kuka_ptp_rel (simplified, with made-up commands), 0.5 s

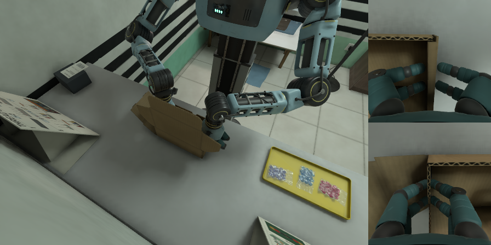R joints 39 29 -60 98 45 -92 -34, 445 -110 26, 6 0 -100, 2 100 0, 0, tips 19 -7 130, 19 6 130, -19 6 127, -19 -6 127. L joints 39 24 -57 92 46 -96 -39, 446 97 27, -2 -1 -100, 1 100 -1, 17, tips 19 19 107, 19 -14 104, -19 -14 104, -19 18 105. Torso joints 792. Base. Camera 792 179 653, -50 -28 -82, -48 88 -1

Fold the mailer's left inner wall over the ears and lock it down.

L: PTP_REL {A1 -3.58, A2 3.30, A3 10.57, A4 6.87, A5 12.29, A6 5.15, A7 -3.14}
L: GRIP(33.0)
L: SET_thumb({thumb_x 0.0, thumb_y -1.2, thumb_z 0.3})
L: SET_index({index_x 0.0, index_y -1.0, index_z 3.0})
L: SET_middle({middle_x 0.0, middle_y -1.3, middle_z 2.0})
L: SET_ring({ring_x 0.0, ring_y 0.3, ring_z 1.0})
